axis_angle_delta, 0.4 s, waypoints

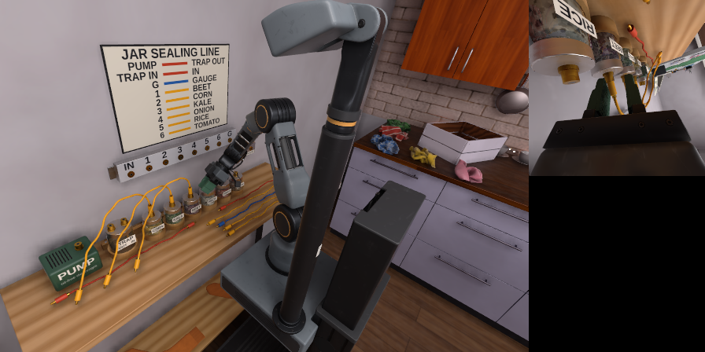R 492 2 132, 18 69 -70, -92 37 12, 26. Base. Camera -214 551 757, 51 -68 -53, -76 -65 10

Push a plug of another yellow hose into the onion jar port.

position: -2.0 -0.4 0.2; rotation: 0.22 0.76 -0.61 21.7
base: 0.0 0.0 0.0
